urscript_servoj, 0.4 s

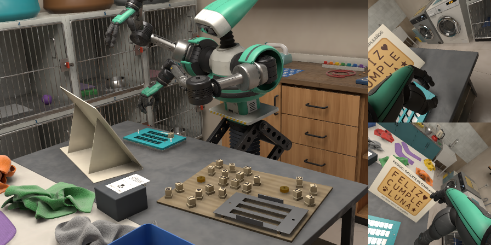R joints 127 38 -68 94 -96 107 -127, 479 -131 425, 0 0 -100, 100 0 0, 96, tips 15 -12 123, 21 106 124, 4 106 125, -13 107 122, -28 104 102. L joints 91 -3 -86 108 44 -92 86, 355 -202 98, 3 -5 -100, -93 36 -5, 26, tips 15 -26 124, 24 -67 126, 6 -67 125, -10 -40 66, -22 -39 60. Torso joints 224. Base. Camera 1272 1498 667, -52 -80 -32, -83 56 -6
servoj([2.2203, 0.6704, -1.1865, 1.6402, -1.6676, 1.8707, -2.2086]) # right
rq_move(0) # right
set_thumb([0.015, -0.012, 0.123]) # right
set_index([0.021, 0.106, 0.124]) # right
set_middle([0.004, 0.106, 0.125]) # right
set_ring([-0.013, 0.107, 0.122]) # right
set_little([-0.028, 0.104, 0.102]) # right
servoj([1.5890, -0.0506, -1.5025, 1.8781, 0.7755, -1.6114, 1.5030]) # left
rq_move(186) # left
set_thumb([0.015, -0.026, 0.124]) # left
set_index([0.024, -0.067, 0.126]) # left
set_middle([0.006, -0.067, 0.125]) # left
set_ring([-0.010, -0.040, 0.066]) # left
set_little([-0.022, -0.039, 0.060]) # left
set_torso([0.224])
set_base([0.000, 0.000, 0.0000])

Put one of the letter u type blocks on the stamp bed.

servoj([2.2207, 0.6679, -1.1874, 1.6383, -1.6683, 1.8708, -2.2085]) # right
servoj([1.5841, 0.0896, -1.4752, 1.9704, 0.7890, -1.5990, 1.4600]) # left
rq_move(173) # left
set_thumb([0.015, -0.023, 0.124]) # left
set_index([0.024, -0.069, 0.126]) # left
set_middle([0.006, -0.069, 0.125]) # left
set_ring([-0.010, -0.040, 0.065]) # left
set_little([-0.022, -0.039, 0.059]) # left
set_base([0.000, 0.000, -0.0005])
